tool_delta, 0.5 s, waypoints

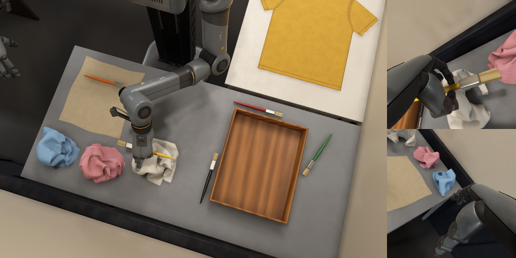R -649 964 456, 0 100 0, 13 0 -99, 96, tips 17 -13 122, 29 106 123, 6 107 125, -18 107 121. L -182 1026 133, 0 100 -1, 0 1 100, 3, tips 17 -31 107, 25 -56 109, 6 -45 65, -13 -42 58. Base. Camera 1165, 0 98 20, 100 0 0

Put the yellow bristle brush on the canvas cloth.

R500500500 L581666520499500499497t501496499i500503498m500500500r500501501 B500500500
